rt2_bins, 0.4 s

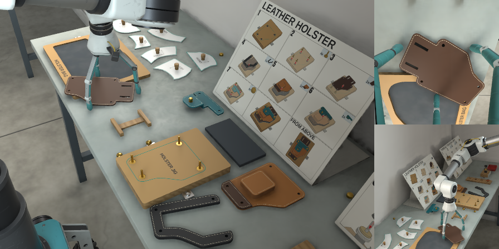R 393 187 15, 0 9 -100, -89 46 4, 159, tips 0 -86 200, 74 43 200, -74 43 200. Base. Camera 133 -782 704, 36 67 -64, 88 -47 0

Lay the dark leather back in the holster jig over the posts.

0 128 128 128 128 128 128 39 128 133 128 123 125 128 132 125 127 128 128 128
